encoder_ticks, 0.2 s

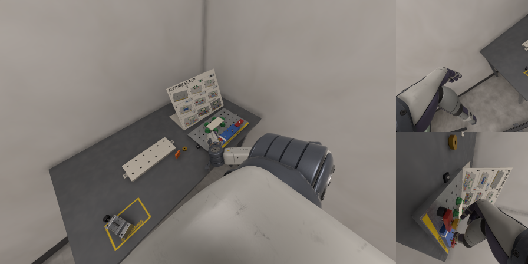R joints -23 52 -22 117 -32 -77 35, 360 -477 76, 0 -83 -55, 100 0 0, 23, tips 15 21 124, 15 73 125, 7 43 74, -10 40 66, -22 39 59. L joints -33 71 82 117 89 -103 9, 332 511 484, 0 0 -100, -100 0 0, 96, tips 15 12 123, 21 -106 124, 4 -106 125, -13 -107 122, -28 -104 102. Torso joints 873. Base. Head -45 50. Camera 105 -54 720, 45 -45 -77, -71 -71 0
1792,2644,1802,3377,1686,1175,2448,23,15,21,124,15,73,125,7,43,74,-10,40,66,-22,39,59,1675,2855,2983,3383,3065,875,2146,96,15,12,123,21,-106,124,4,-106,125,-13,-107,122,-28,-104,102,873,0,0,2048,1537,2618

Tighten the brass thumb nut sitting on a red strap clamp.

1783,2660,1819,3407,1705,1158,2435,23,15,20,124,15,74,125,7,43,73,-10,40,65,-22,39,59,1675,2855,2983,3383,3065,875,2146,96,15,12,123,21,-106,124,4,-106,125,-13,-107,122,-28,-104,102,873,0,0,2048,1539,2618
